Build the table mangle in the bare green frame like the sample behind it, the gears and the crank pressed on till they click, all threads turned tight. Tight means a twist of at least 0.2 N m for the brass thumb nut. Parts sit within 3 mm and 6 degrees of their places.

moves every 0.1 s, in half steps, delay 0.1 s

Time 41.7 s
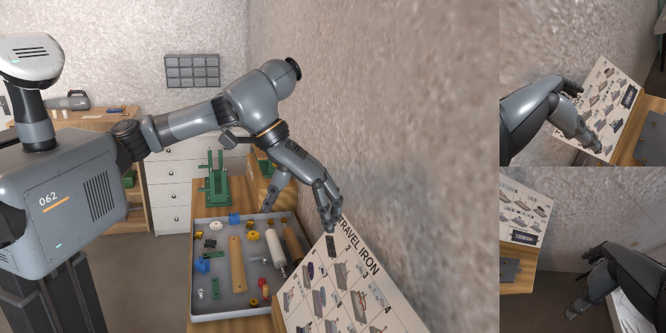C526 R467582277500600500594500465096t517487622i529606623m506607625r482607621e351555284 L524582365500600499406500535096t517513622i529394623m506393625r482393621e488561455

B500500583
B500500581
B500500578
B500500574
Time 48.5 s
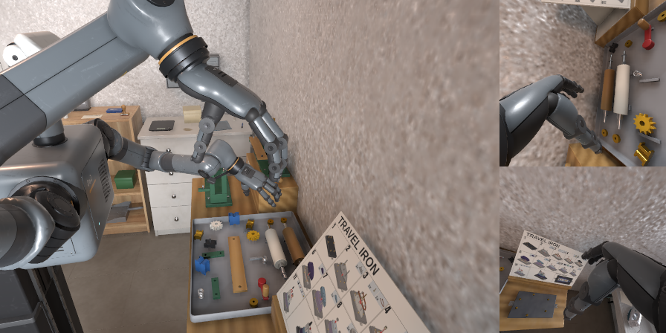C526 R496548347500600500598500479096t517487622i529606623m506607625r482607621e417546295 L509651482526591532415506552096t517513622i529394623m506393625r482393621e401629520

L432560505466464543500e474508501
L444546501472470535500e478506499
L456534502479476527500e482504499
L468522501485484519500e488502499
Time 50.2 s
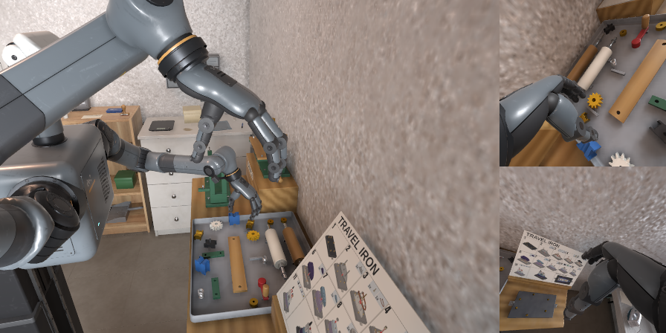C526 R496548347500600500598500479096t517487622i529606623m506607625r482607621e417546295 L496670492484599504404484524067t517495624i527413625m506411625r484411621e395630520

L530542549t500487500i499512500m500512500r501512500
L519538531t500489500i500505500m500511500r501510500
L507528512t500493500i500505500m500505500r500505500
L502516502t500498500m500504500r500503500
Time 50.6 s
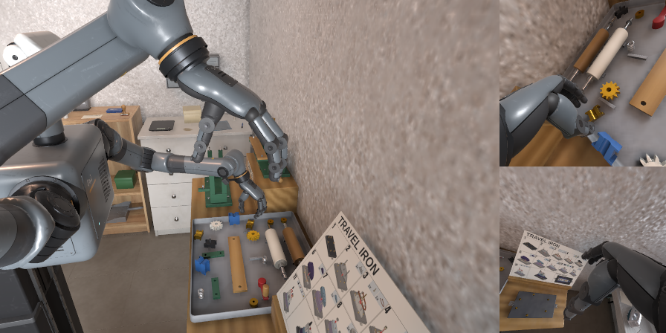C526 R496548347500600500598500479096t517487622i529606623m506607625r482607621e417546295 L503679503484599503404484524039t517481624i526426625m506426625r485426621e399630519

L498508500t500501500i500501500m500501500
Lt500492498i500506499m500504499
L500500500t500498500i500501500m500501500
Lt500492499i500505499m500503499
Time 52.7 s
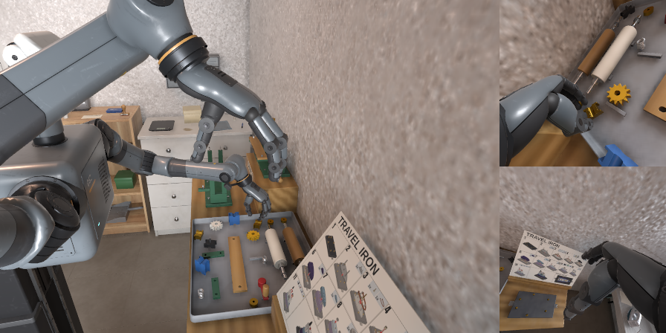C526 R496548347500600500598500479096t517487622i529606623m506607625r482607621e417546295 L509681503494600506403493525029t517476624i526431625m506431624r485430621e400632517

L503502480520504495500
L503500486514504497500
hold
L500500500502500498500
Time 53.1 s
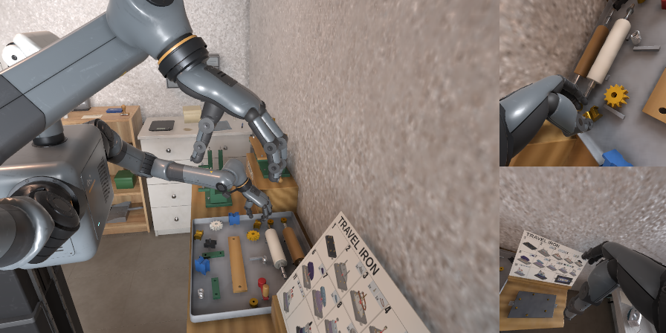C526 R496548347500600500598500479096t517487622i529606623m506607625r482607621e417546295 L510681499498598520404493527029t517476624i526431625m506431624r485430621e400634516

hold
L500500500
hold
hold
hold
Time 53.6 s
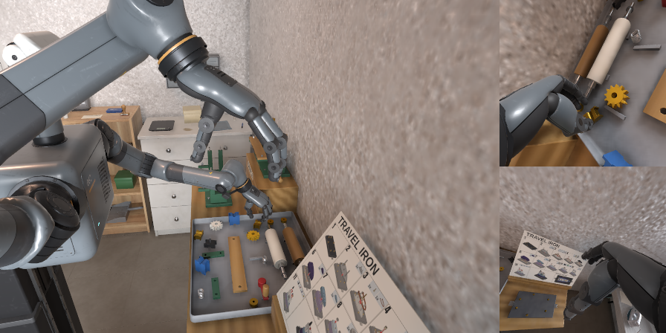C526 R496548347500600500598500479096t517487622i529606623m506607625r482607621e417546295 L510681499499598521404493527029t517476624i526431625m506431624r485430621e400634516

hold
L500510500
L500520500
L498530500
L500532500
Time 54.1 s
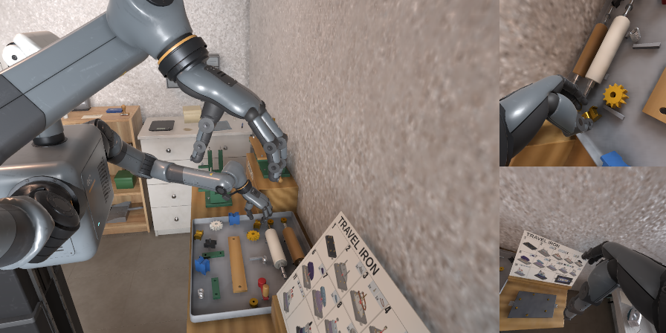C526 R496548347500600500598500479096t517487622i529606623m506607625r482607621e417546295 L510684499499598521404493527029t517476624i526431625m506431624r485430621e400634515

L500530500
L500522500502500500500
L498512500
hold
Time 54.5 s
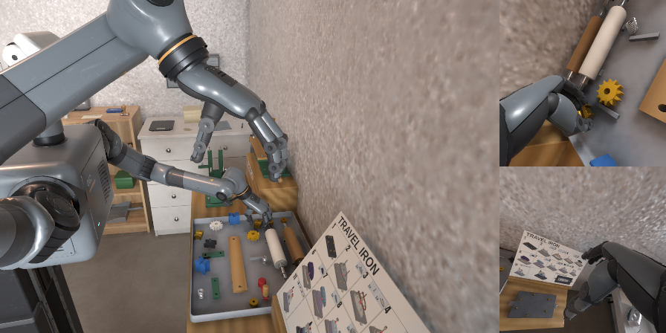C526 R496548347500600500598500479096t517487622i529606623m506607625r482607621e417546295 L510690499499598522404493527029t517476624i526431625m506431624r485430621e400636513

hold
Lt500498500i500502500m500503500r500503500
Li500501500m500501500r500505500
Lt500493499i500503500m500501500
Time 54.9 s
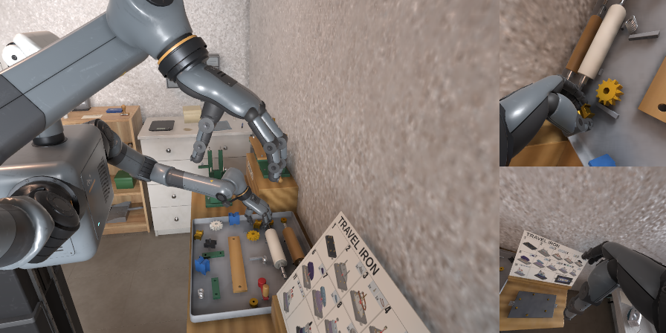C526 R496548347500600500598500479096t517487622i529606623m506607625r482607621e417546295 L510690499499598522404493527028t517475624i526431625m506432624r485431621e400636513

Lt501488497i499507498m500503499r500502500
Lt501485496i499509498m500504499r500503500
hold
Li499509498m500504499r500503499
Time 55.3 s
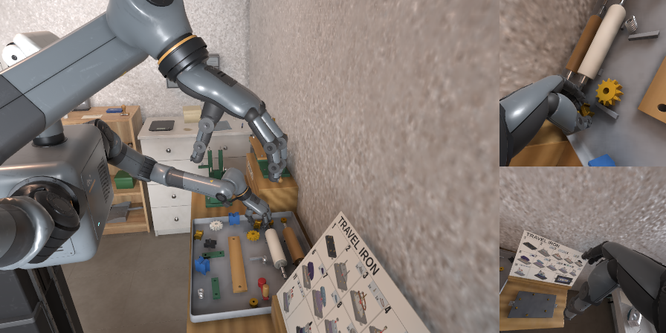C526 R496548347500600500598500479096t517487622i529606623m506607625r482607621e417546294 L510690499499598522404493527022t517470623i525432624m506433624r486435621e400636513

Lr500504499
Lt501488497
Lr500502499
hold
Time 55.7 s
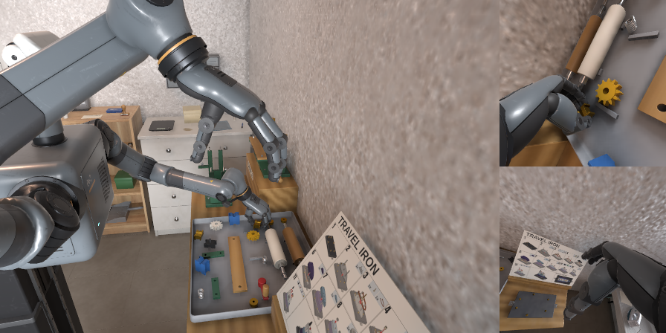C526 R496548347500600500598500479096t517487622i529606623m506607625r482607621e417546295 L510690499499598522404493527021t517471623i525433624m506434624r486436621e400636513

hold
L498490500
L490478498
L468470491t501490497i499507498m500502499
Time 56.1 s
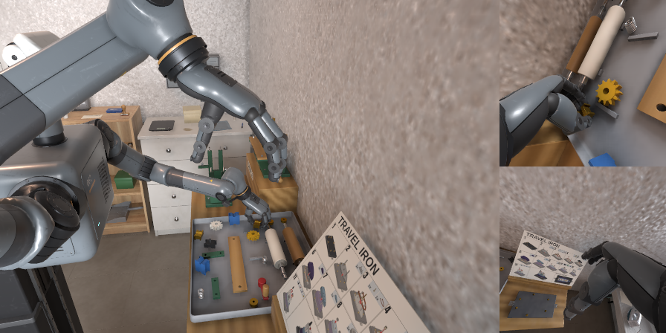C526 R496548347500600500598500479096t517487622i529606623m506607625r482607621e417546295 L510689499499598522404493527021t517470623i525433624m506434624r486437620e400636514

L443472481t501493499i500506499m500501500
L421480474t501493498r500499500
L413490470t502492498i499508498
L425508475t502490497m500502499
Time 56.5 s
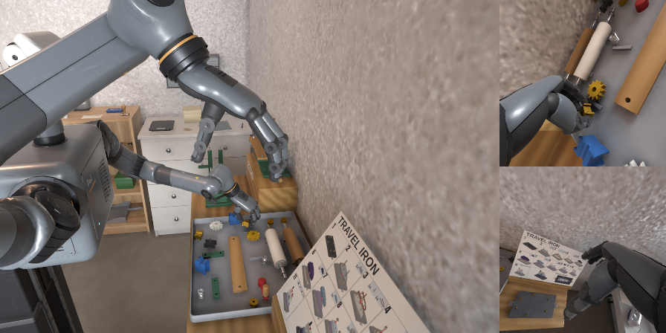C526 R496548347500600500598500479096t517487622i529606623m506607625r482607621e417546295 L496684495499598522404493527020t516470623i525432625m506435624r486437620e390635516

L445522482t502489497i499509497
L470528491i499509498
L488526495t502488497i499510498m500503500
L496518500t502487497m500503500
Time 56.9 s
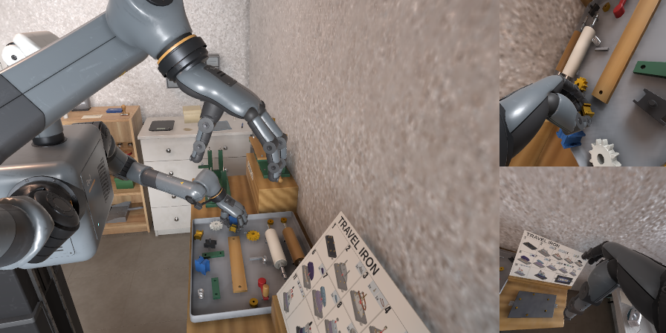C526 R496548347500600500598500479096t517487622i529606623m506607625r482607621e417546295 L486688491500598522404494527020t517470623i525433625m506435623r486437620e379636516

hold
L500508506
L500508506500500502500t502489497i499508498m500501500
L500500502500500500500t502492498i499507498m500501501
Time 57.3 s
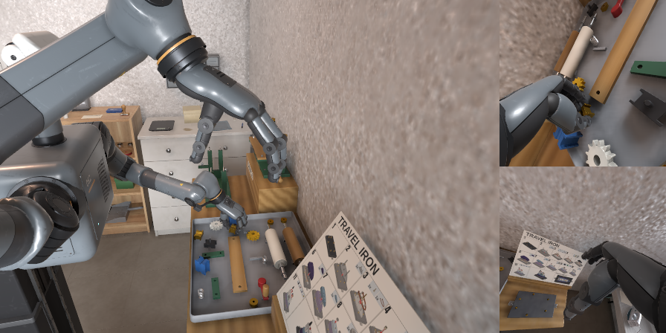C526 R496548347500600500598500479096t517487622i529606623m506607625r482607621e417546294 L486688490500597522404494527020t517470623i525433625m506435623r486437620e378636516

hold
L502502502
hold
hold
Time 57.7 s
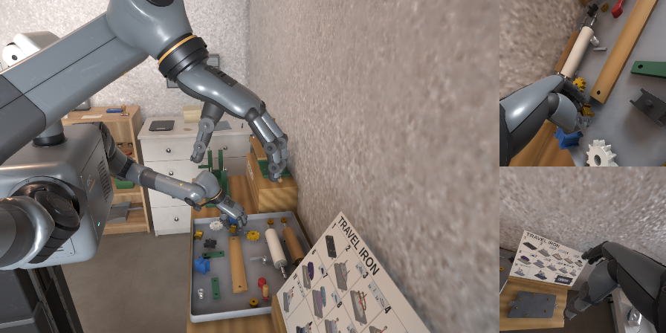C526 R496548347500600500598500479096t517487622i529606623m506607625r482607621e417546295 L486688491500597522404494527020t517471623i525433625m506436624r486437620e378636516

L500500500500500500500
hold
hold
hold
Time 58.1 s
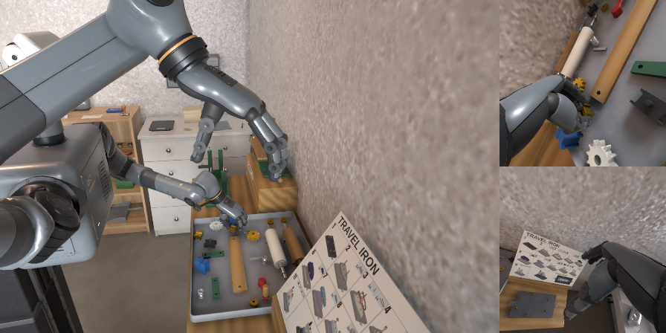C526 R496548347500600500598500479096t517487622i529606623m506607625r482607621e417546295 L486688491501597523404494527020t517471623i525433625m506436624r486437620e378636516

hold
Lt501495499i500504499
Lt500499500i500501500
Lt500501500i500499500m500499500r500499500
Lt500502500i500498500m500498500r500498500
Lt500502500i500498500m500497500r500497500
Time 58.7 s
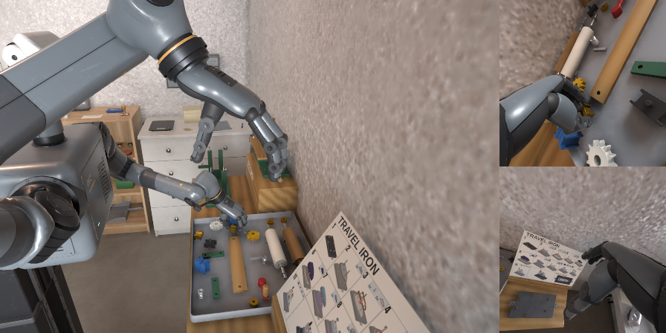C526 R496548347500600500598500479096t517487622i529606623m506607625r482607621e417546295 L486688490501597522404494527022t517472624i525432625m506436624r486437620e378636516

Lt500502500i500497500m500496500r500497500
Lt500504500i500497500m500496500r500496500
Li500499500r500496500
Lr500497501
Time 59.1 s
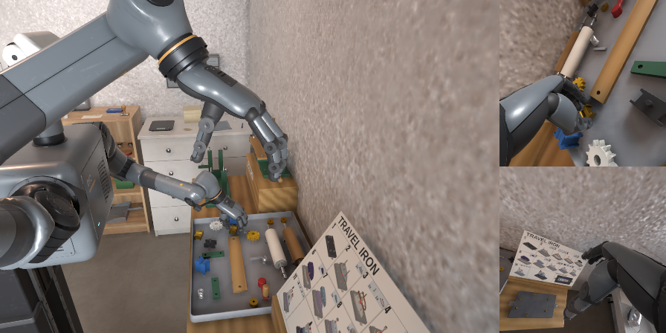C526 R496548347500600500598500479096t517487622i529606623m506607625r482607621e417546295 L486688491500597522404494527028t517474624i526429625m506432624r486433620e378636516

Lm500499500r500498501
hold
Lr500499500
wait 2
L500494504500500502500
L500486506
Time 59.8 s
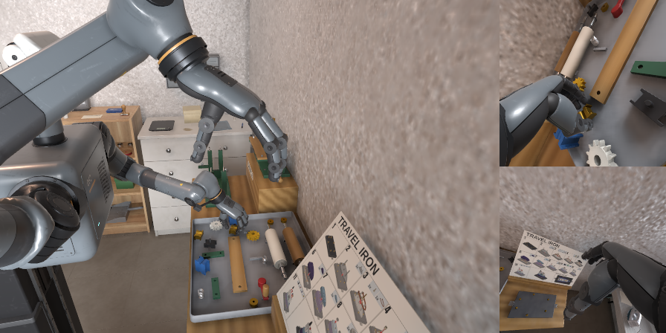C526 R496548347500600500598500479096t517487622i529606623m506607625r482607621e417546295 L486688491500597522404494527031t517477624i526429625m506430624r485429621e378636516

L502468508496498504500
L504456510492496508500
L505460514485492513500
L507472518479490517500
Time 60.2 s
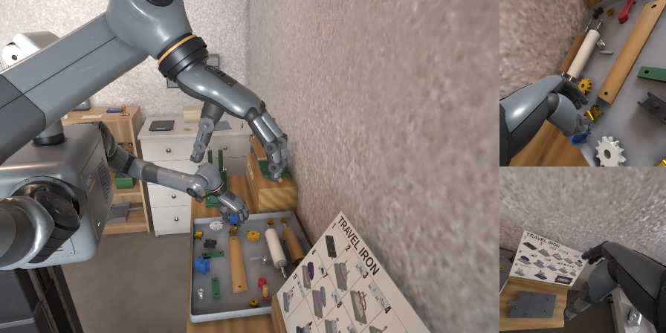C526 R496548347500600500598500479096t517487622i529606623m506607625r482607621e417546295 L486681493496598518404491525031t517477624i526429625m506430624r485429621e380634518

L507490516479490517500
L505506514483492513500
L502516508490494508500
L500518504
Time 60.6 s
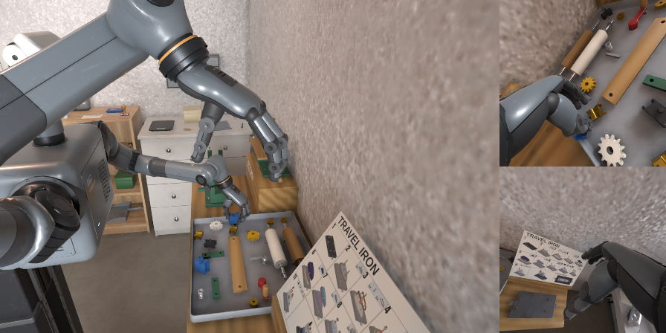C526 R496548347500600500598500479096t517487622i529606623m506607625r482607621e417546295 L487680495484599504404483521031t517477624i526429625m506430624r485429621e384632520

L500514500
hold
hold
L500500500
hold
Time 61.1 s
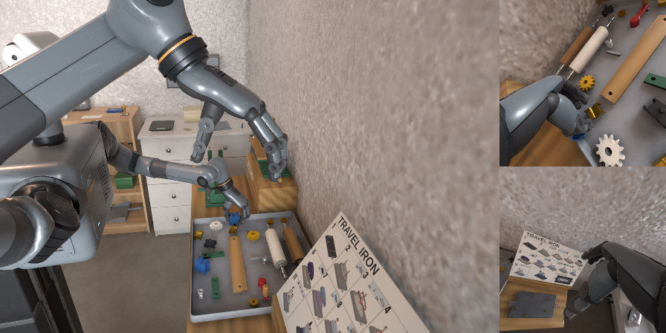C526 R496548347500600500598500479096t517487622i529606623m506607625r482607621e417546295 L487682495484599503404483520031t517477624i526429625m506430624r485429621e384633519

hold
L500508498t500502500i500499499m500498500r500498500
L498516496
L498524496
L500528498i500499500
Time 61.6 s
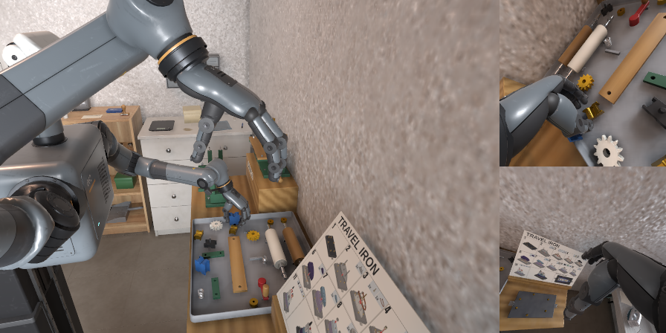C526 R496548347500600500598500479096t517487622i529606623m506607625r482607621e417546295 L487685495484599503403483520034t517478624i526428624m506428624r485427621e384633519

L500526498
L500520498
hold
hold
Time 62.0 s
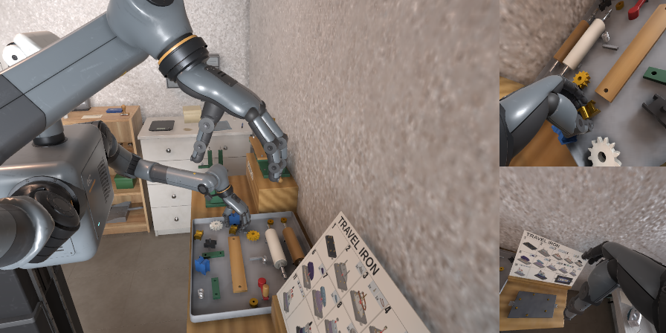C526 R496548347500600500598500479096t517487622i529606623m506607625r482607621e417546295 L487690494484599503404483520035t517479624i526428624m506428624r485427621e384635517

hold
Lt500495500i500504500m500504500r500505500
hold
Lt500495500m500504500r500505500
Lt500496500i500504500m500504500r500504500
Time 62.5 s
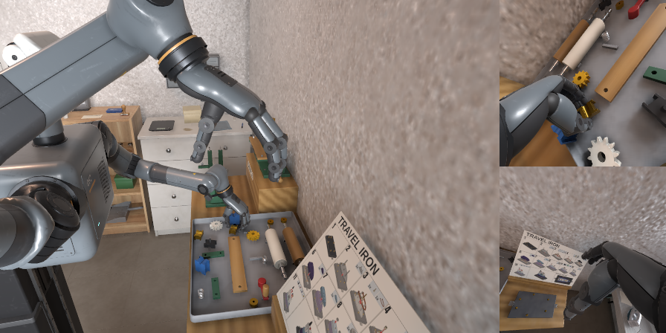C526 R496548347500600500598500479096t517487622i529606623m506607625r482607621e417546295 L487690494484599503404483520027t517475624i526431624m506431624r485431621e384635517

Lt500499500i500499500m500499500
Lt500496499i500502500m500501500r500503500
Lt501491497i500503499m500501499
Lt501490497i500505499m500503499
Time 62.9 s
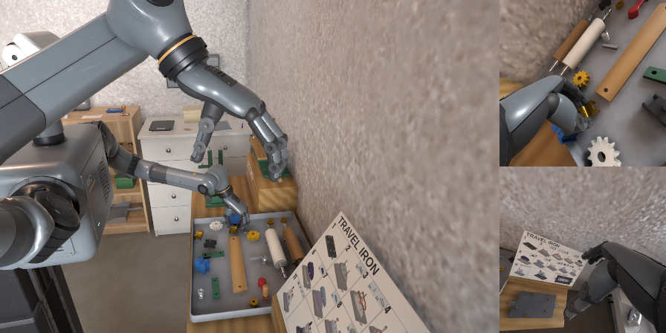C526 R496548347500600500598500479096t517487622i529606623m506607625r482607621e417546295 L487690494484599503404483520024t517472623i525432624m506431624r486435621e384635517

Lt501490498i500506499m500504499r500501500
Lt501492498m500505499r500502500
hold
Lt501491498i500506499
hold
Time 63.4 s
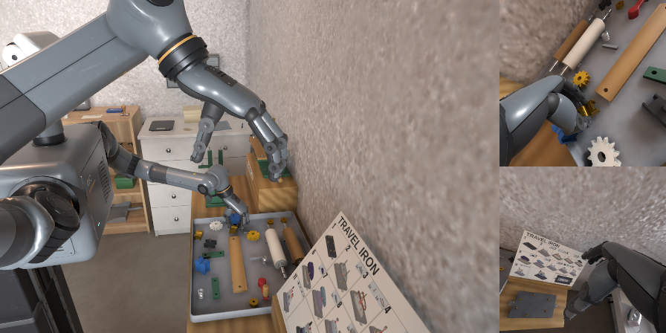C526 R496548347500600500598500479096t517487622i529606623m506607625r482607621e417546295 L487690494484599503403483520022t517471623i525433625m506432624r486437621e384635517

L500494500
L500482500
L500462502
L500444502500502500500
